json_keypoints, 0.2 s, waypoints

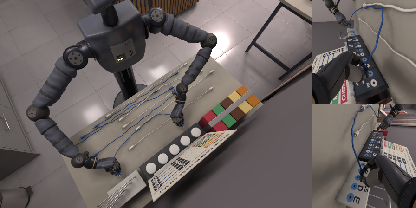R 596 -356 938, 79 7 -61, -9 100 0, 3, tips 15 34 124, 16 61 126, 7 45 62, -10 43 56, -22 42 51. L 552 113 938, 79 6 -61, -8 100 0, 3, tips 15 -35 124, 15 -62 125, 7 -45 63, -10 -43 56, -22 -42 51. Base. Camera 718 -151 1937, -34 18 -92, 52 85 -2
{"right": {"points": [501.6, -363.9, 1011.6, 597.2, -367.2, 938.2, 595.2, -343.9, 938.2], "thumb": [15.4, 34.4, 124.1], "index": [16.2, 60.6, 125.6], "middle": [6.6, 44.9, 62.5], "ring": [-10.0, 43.1, 56.0], "little": [-21.9, 41.7, 50.6]}, "left": {"points": [458.1, 105.9, 1012.2, 551.5, 125.0, 938.4, 553.3, 101.6, 938.4], "thumb": [15.4, -35.0, 123.9], "index": [15.3, -61.7, 125.4], "middle": [6.6, -45.1, 63.3], "ring": [-9.9, -43.1, 56.4], "little": [-21.8, -41.6, 51.1]}, "base": [0.0, 0.0, 0.000]}

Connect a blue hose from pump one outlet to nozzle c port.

{"right": {"points": [504.3, -363.4, 1004.1, 599.9, -365.4, 930.9, 598.2, -345.5, 930.9], "thumb": [15.4, 41.8, 121.9], "index": [17.1, 53.1, 123.4], "middle": [6.6, 45.0, 62.5], "ring": [-10.2, 43.3, 55.9], "little": [-21.6, 41.7, 50.5]}, "left": {"points": [459.6, 105.9, 1005.1, 553.2, 123.3, 931.3, 554.8, 103.4, 931.3], "thumb": [15.4, -42.9, 122.1], "index": [16.5, -54.2, 123.3], "middle": [6.5, -45.2, 63.3], "ring": [-10.0, -42.9, 56.2], "little": [-21.2, -40.6, 51.8]}, "base": [0.0, 0.0, 0.001]}
